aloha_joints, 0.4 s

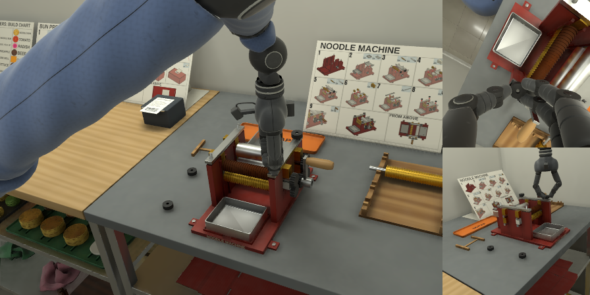R joints 28 128 -48 117 -63 23 104, 337 -789 183, 0 0 -100, 100 -9 0, 15, tips 0 -20 175, 15 18 177, -15 18 177. Torso joints 662. Base. Camera -506 -666 760, 85 -1 -52, -7 -99 -11
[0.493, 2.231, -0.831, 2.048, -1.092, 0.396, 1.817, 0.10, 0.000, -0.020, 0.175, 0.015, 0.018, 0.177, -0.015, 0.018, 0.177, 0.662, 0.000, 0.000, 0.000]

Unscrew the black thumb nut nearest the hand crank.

[0.413, 2.280, -0.829, 2.051, -1.003, 0.421, 1.038, 0.00, 0.000, 0.006, 0.163, 0.015, -0.001, 0.169, -0.015, -0.003, 0.168, 0.659, 0.000, 0.000, 0.000]
